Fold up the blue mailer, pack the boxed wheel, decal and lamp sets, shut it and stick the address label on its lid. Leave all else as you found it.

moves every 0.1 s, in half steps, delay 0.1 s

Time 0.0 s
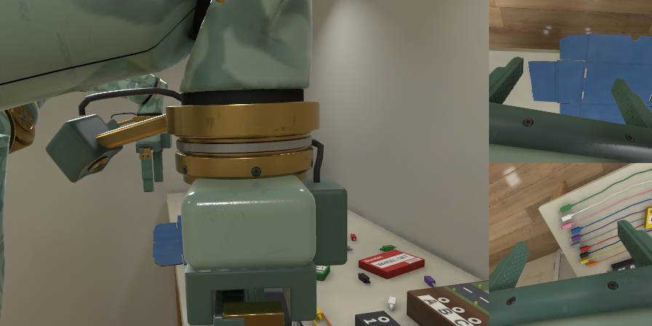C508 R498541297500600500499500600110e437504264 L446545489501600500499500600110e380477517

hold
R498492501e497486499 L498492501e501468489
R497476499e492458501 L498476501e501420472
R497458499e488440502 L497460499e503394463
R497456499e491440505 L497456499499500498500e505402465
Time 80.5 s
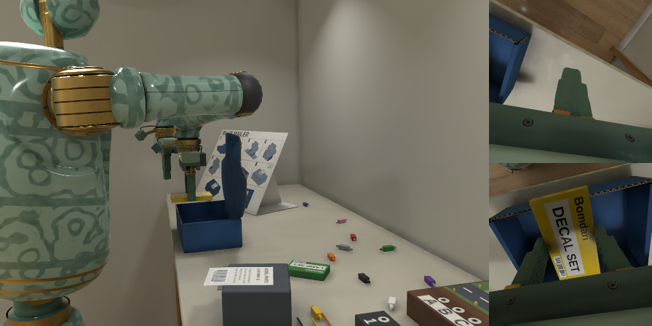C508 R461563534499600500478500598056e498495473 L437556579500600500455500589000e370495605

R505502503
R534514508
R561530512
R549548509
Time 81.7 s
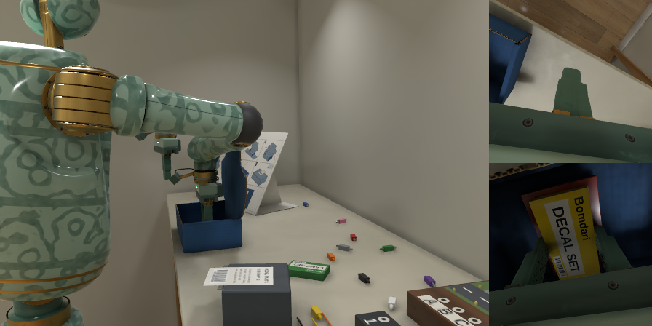C508 R471585537500600500478500598057e497510472 L437556579500600500455500589000e370495605

R499500498
hold
R499494498
R497468499
R496440499
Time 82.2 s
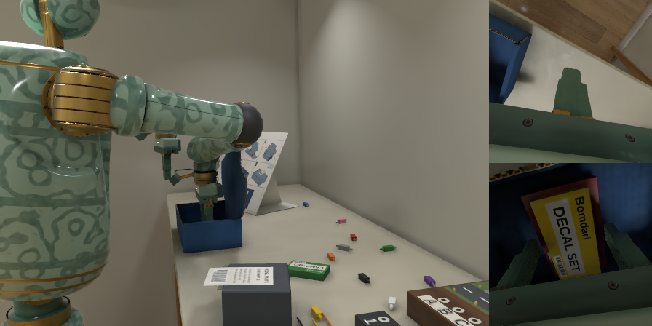C508 R471585536500600500478500598080e497510472 L437556579500600500455500589000e370495605

R492420494
R488414483498500501503
R497430446
R509454406e543464425
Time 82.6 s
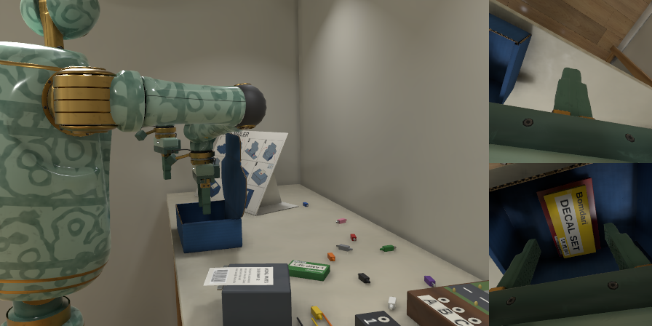C508 R470569535500600501478499598083e499499471 L437556579500600500455500589000e370495605

R519474384e548482402
R523486379499500503503
R525490376
R527490377496502501500
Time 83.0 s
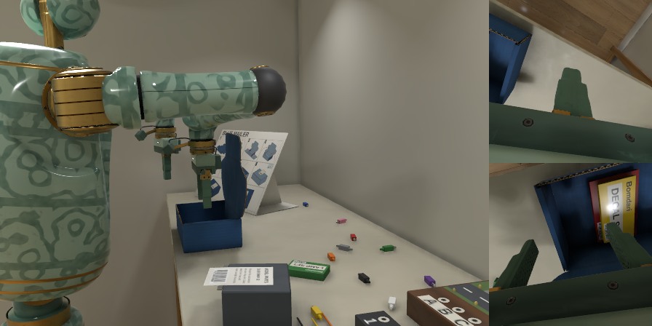C508 R473562512499600501478499598086e509494450 L437556579500600500455500589000e370495605

R541494381497508503500
R559500390497514503500
R576504404497522503500
R588508414497528505500
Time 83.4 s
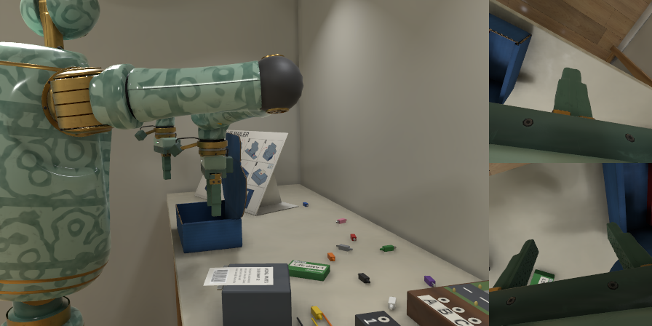C508 R482561487498600501484499599086e512492422 L437556579500600500455500589000e370495605

R596514428497532503500
R605518442496534501500
R612520463497536499500
R616524481498540494500
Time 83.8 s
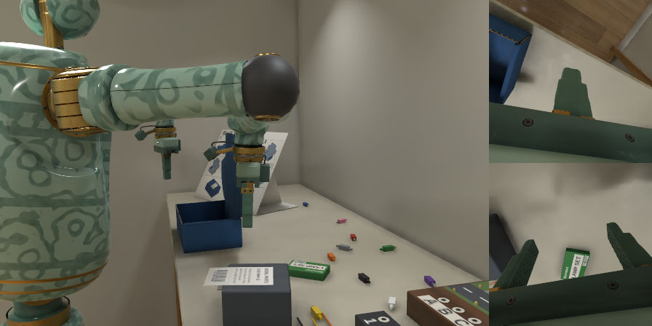C508 R502563471495600501507500600086e507495400 L437556579500600500455500589000e370495605

R616526494498542492500
R608526500498538492500
R568516501498524494500
R523506501
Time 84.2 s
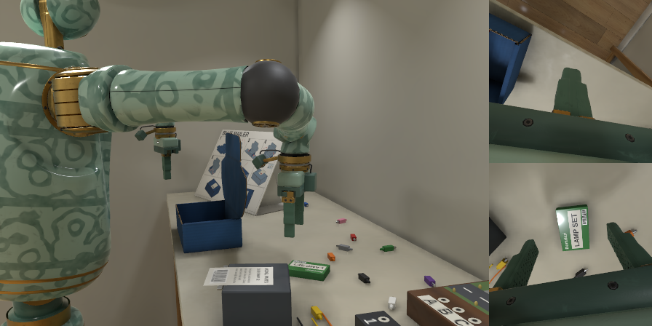C508 R527568468499600500536500593086e507497401 L437556579500600500455500589000e370495605

R504500499
hold
R499506498
R502534493500504500500
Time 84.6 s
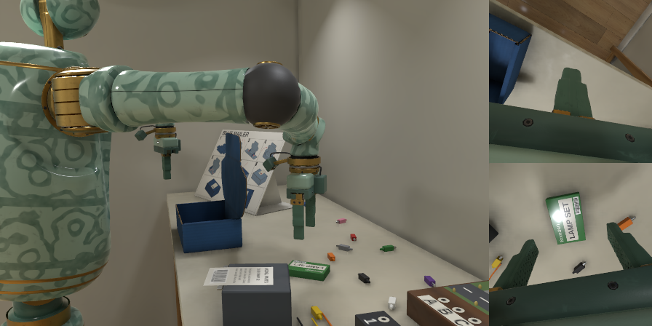C508 R530569468500600500539500592086e508497402 L437556579500600500455500589000e370495605

R504562488500506500500
R504570486502506499500
R503564489502504499500
R501550496
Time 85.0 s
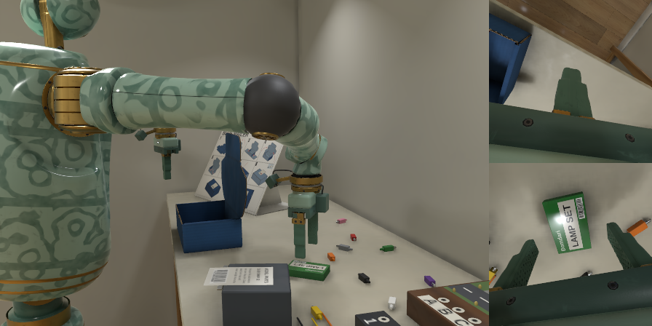C508 R530580466500600500542500591086e507502402 L437556579500600500455500589000e370495605

R500538500
R500526500
R499516498
R499506498
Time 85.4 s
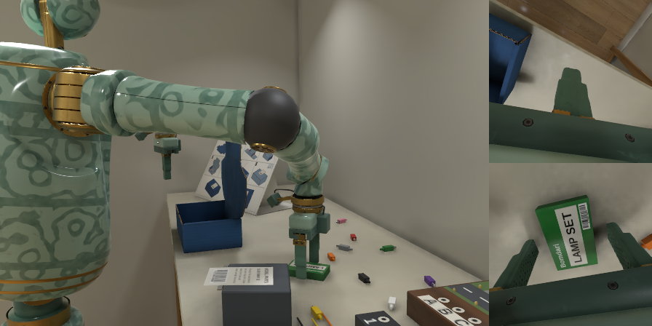C508 R531590466500600500543500590086e508506404 L437556579500600500455500589000e370495605

R498500501500502500500
hold
R500500500500500500462
R499500498
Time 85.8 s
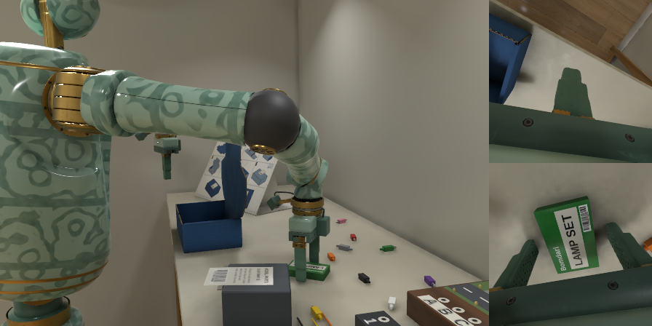C508 R531591466500600500544500590086e508507404 L437556579500600500455500589000e370495605

hold
hold
R500494500
R500474500500500500494
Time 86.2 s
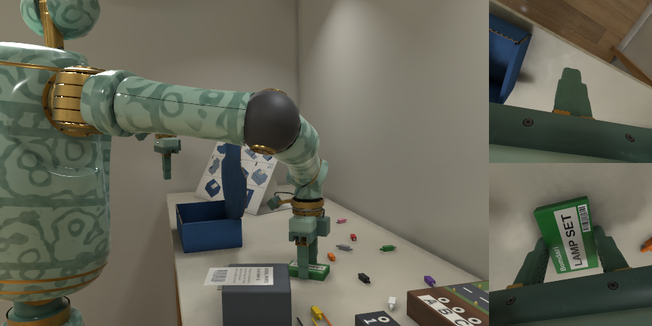C508 R531591466500600500543500590053e507507404 L437556579500600500455500589000e370495605

R500448500
R499420498
R497402499
R498394501
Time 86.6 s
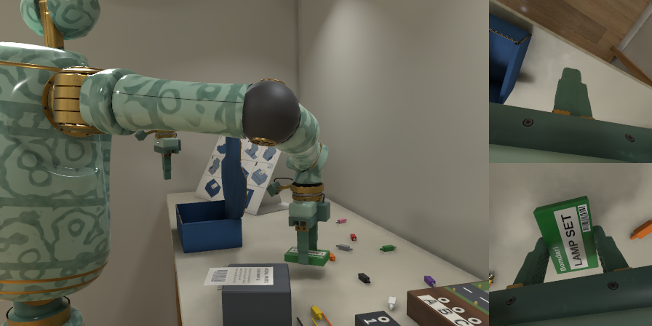C508 R531580466500600501543500590053e507502401 L437556579500600500455500589000e370495605

R500400500
R499438498498500501500
R500478500
hold
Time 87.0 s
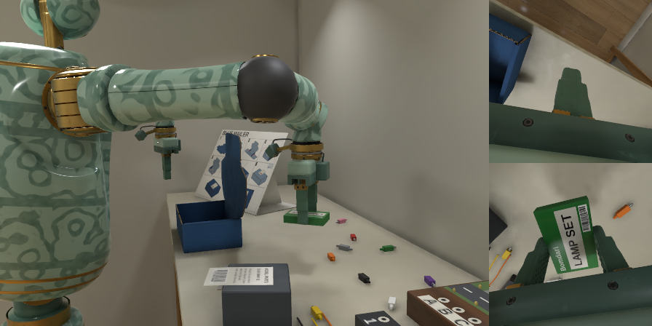C508 R531561466500600500543500590053e506495398 L437556579500600500455500589000e370495605

hold
hold
B499505494
B497514483
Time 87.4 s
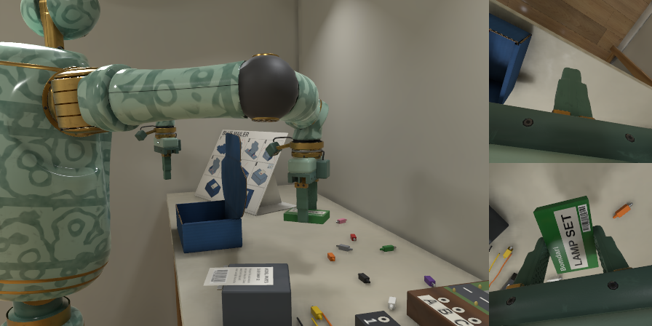C508 R531561466500600500543500590053e506495399 L437556579500600500455500589000e370495605

B495523472
B493531462
B492539452
B492544446
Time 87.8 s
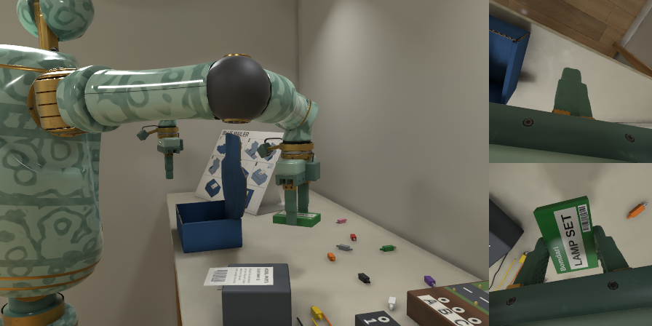C508 R523561461500600500551500586053e493495396 L439556581500600500462500593000e374495612

B491548441
R498498501 B491549440
B491548442
B491545445
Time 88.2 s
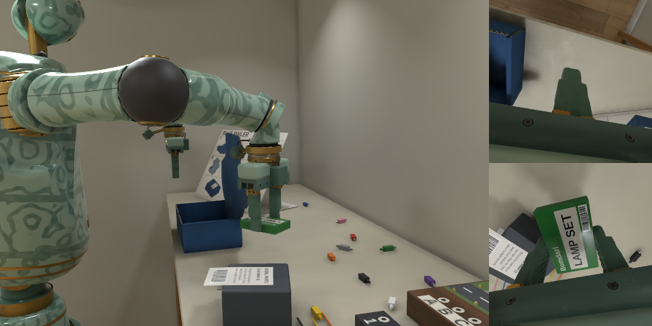C508 R505561451500600500565500576053e465495393 L444556585500600500479500598000e385495627

B492540452
B493533460
B495524470
B497515481
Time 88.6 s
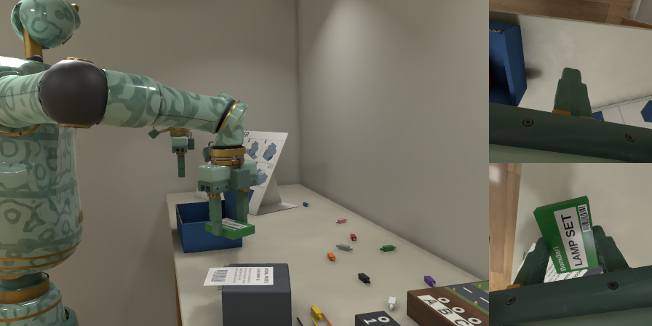C508 R489560446500600500575500566053e440495394 L448556587500600500493500600000e396495638

hold
hold
hold
hold
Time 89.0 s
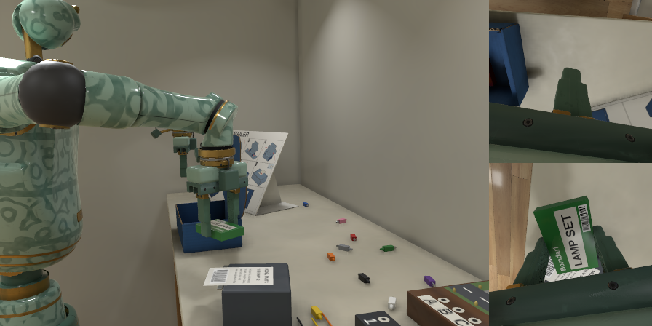C508 R485561445500600500578500563053e435495395 L449556587500600500497500600000e399495640

hold
hold
hold
R485500549500482500500
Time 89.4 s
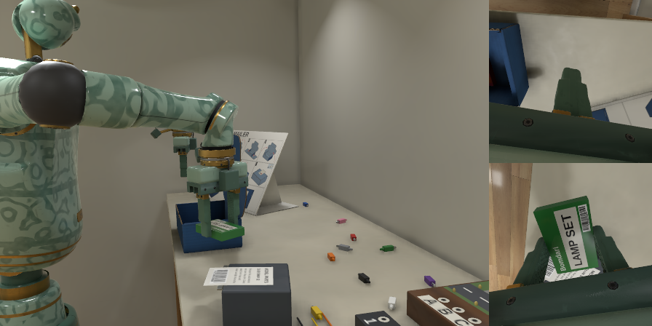C508 R486561445500600500578500563053e435495395 L449556587500600500497500600000e399495640

R471502598500466500500
R466502614500460500500
R465500612500458500500
R465502612502458499500
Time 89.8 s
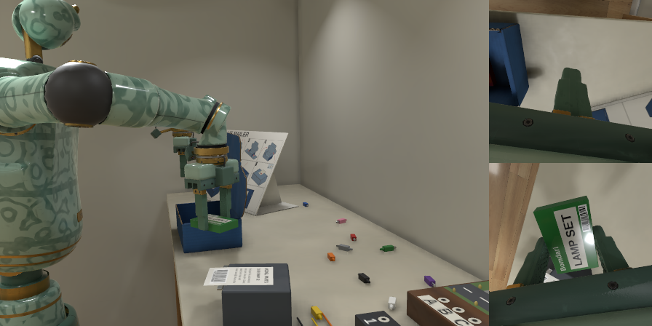C508 R481561462500600500563500578053e442495403 L449556588500600500497500600000e399495640

R466502614502460499500
R466502614500460500500
R465502612500460500500
R465502612503460501500
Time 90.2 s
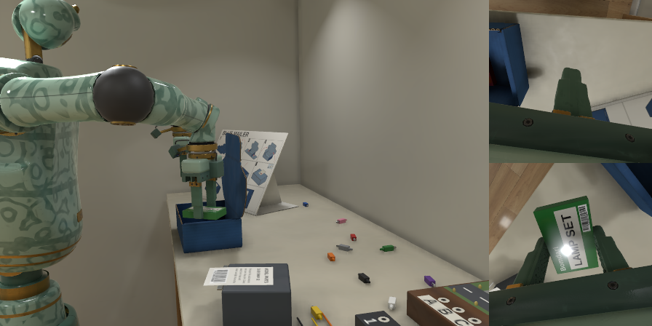C508 R474562487500600499536501593053e453495420 L449556587500600500497500600000e399495640

R465500612503460501500
R467500612502460499500
R468502614502458499500
R467502612502460499500
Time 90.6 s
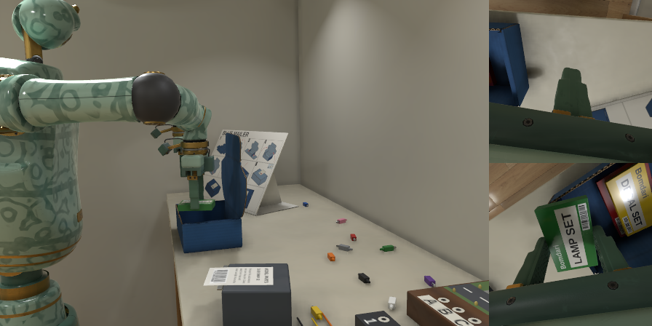C508 R467562512500600499505501600053e459496442 L449556587500600500497500600000e399495640

R469500603502464499500
R481500565502476499500
R494500521
hold
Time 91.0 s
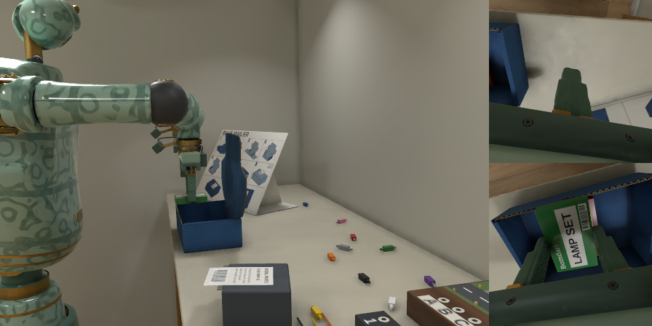C508 R461563533499600499479501598053e460498462 L449556588500600500497500600000e399495640

hold
R538516513
R571536523499498498500
R554560516
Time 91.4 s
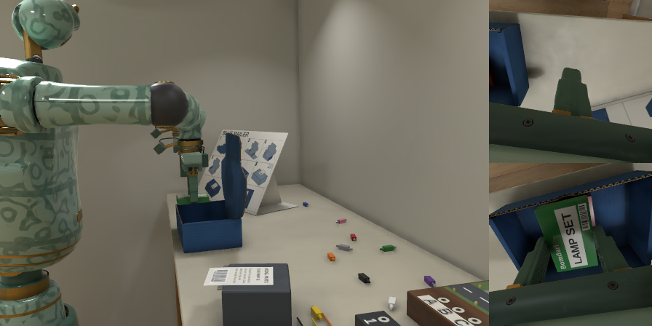C508 R465564534500600500479500598053e459500463 L449556587500600500497500600000e399495640

R523572505
R504564501
R500546500
R500524500
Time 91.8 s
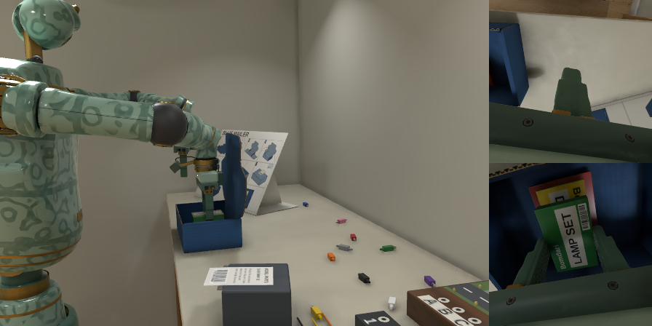C508 R472578536500600500478500598053e458510467 L449556587500600500497500600000e399495640

R499510498500500500524
R499504498
hold
hold
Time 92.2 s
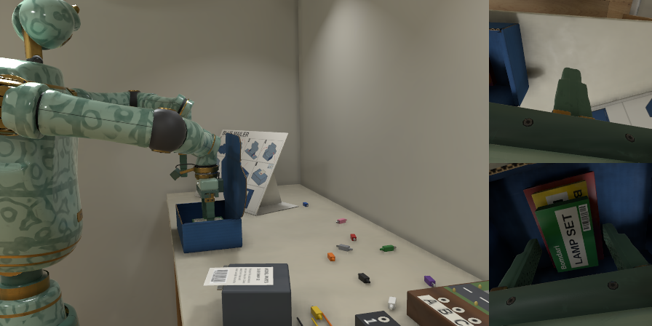C508 R472582536500600500478500598077e457512468 L449556587500600500497500600000e399495640

R498494501 L502494493
R496470499 L513464462500496500500
R492444496 L526432431501490497500
R487428485502496499497 L529420415501488497500
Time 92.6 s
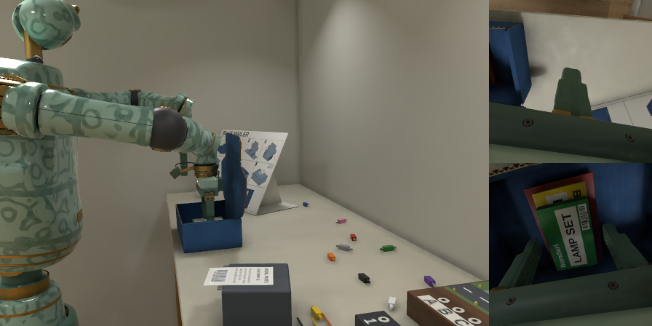C508 R472579537500600500478500598077e457510467 L450553584500600500496500600000e402493638

R482426477504486499500e511464463 L530418412501488497500
R484450470507460496486 L530418412499490498500
R489478461512434492471 L531420414499490498500
R495492453516422491500 L531418414499490496500
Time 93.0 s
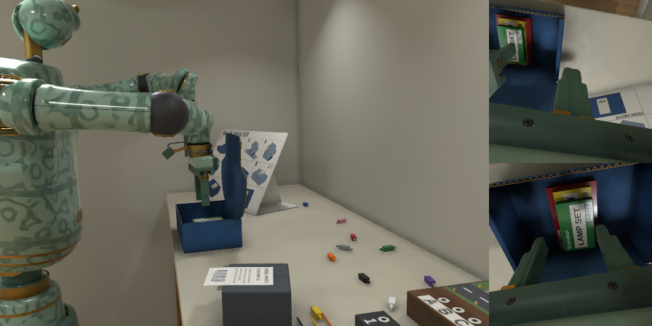C508 R469565532502600503464498593060e460503459 L457535565501600501487500599000e415480625

R498496450516422491485 L534420419501490496500
R496498451516422491500 L550434439499490498500
R495498451516422491485 L566448464499494498500
R495498451516422491500 L573466493
